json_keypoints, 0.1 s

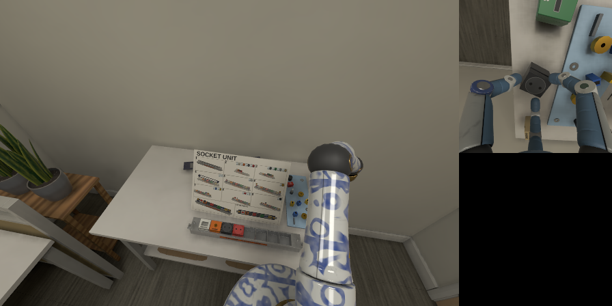R 562 -209 56, 1 0 -100, 42 91 0, 52, tips 0 -34 146, 29 17 147, -29 17 147. Base. Camera 22 164 812, 72 12 -69, 16 -99 0
{"arm": {"points": [561.5, -209.0, 176.3, 547.3, -241.4, 56.2, 577.1, -176.4, 56.4], "thumb": [0.0, -34.0, 146.2], "index": [29.3, 16.5, 146.6], "middle": [-29.2, 16.5, 146.6]}, "base": [0.0, 0.0, 0.000]}

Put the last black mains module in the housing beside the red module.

{"arm": {"points": [561.5, -208.9, 168.0, 549.2, -237.6, 47.9, 575.6, -180.1, 48.1], "thumb": [0.0, -30.0, 146.2], "index": [25.3, 14.5, 146.6], "middle": [-24.2, 14.5, 146.6]}, "base": [-0.3, 0.0, 0.000]}
